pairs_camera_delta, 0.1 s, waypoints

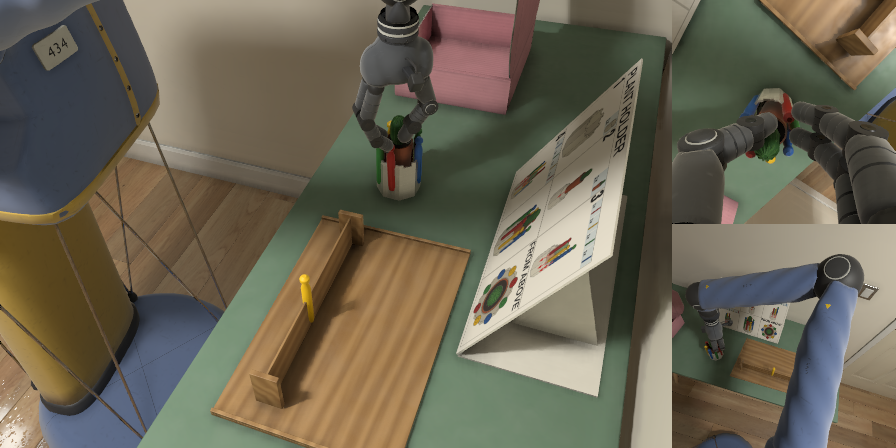R 96 -148 1094, 3 71 70, -97 19 -15, 13, tips 0 -18 177, 15 17 178, -15 17 178. Camera 806, -5 -71 -70

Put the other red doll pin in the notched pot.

position x=+0 y=-1 z=-2 rotation rx=+0.0 ry=+0.6 rz=-0.6 grip=+2 thumb thumb_x=+0 thumb_y=-1 thumb_z=+0 index index_x=+0 index_y=+1 index_z=+0 middle middle_x=+0 middle_y=+1 middle_z=+0
